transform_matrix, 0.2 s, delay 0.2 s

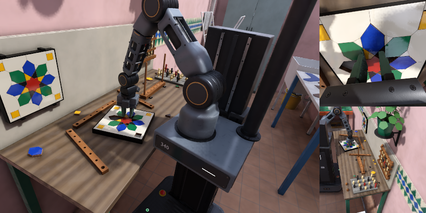R 56 -369 48, 0 -1 -100, -49 87 -1, 27. Base. Camera 616 210 561, -71 -49 -50, -61 79 10
matrix: -0.872 -0.490 -0.003 0.056 -0.490 0.872 -0.011 -0.369 0.008 -0.008 -1.000 0.048; gripper: 0.027
base: 0.000 0.000 0.000

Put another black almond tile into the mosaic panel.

matrix: -0.471 -0.882 -0.004 0.006 -0.882 0.471 -0.005 -0.334 0.006 0.001 -1.000 0.064; gripper: 0.034
